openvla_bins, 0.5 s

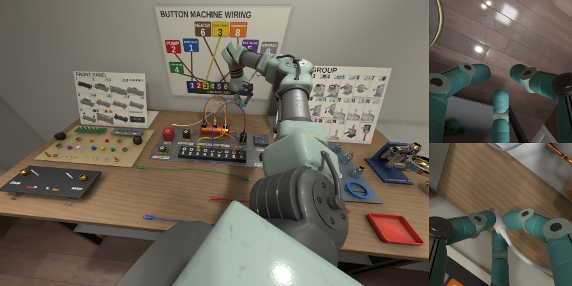R 143 -205 775, 29 63 72, -96 16 25, 9, tips 0 -14 145, 10 5 144, -11 5 144. L -433 393 161, -18 86 47, -58 30 -76, 25, tips 0 20 147, 18 -10 146, -18 -10 146. Base. Head -53 42. Camera 548, 0 -74 -68

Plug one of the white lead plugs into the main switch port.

107 66 65 167 112 102 0 128 128 128 128 128 128 129 129 128 128 128 128 128 128 128 44 128 128 128 128 128 128 128 128 128 128 128 128 128 128
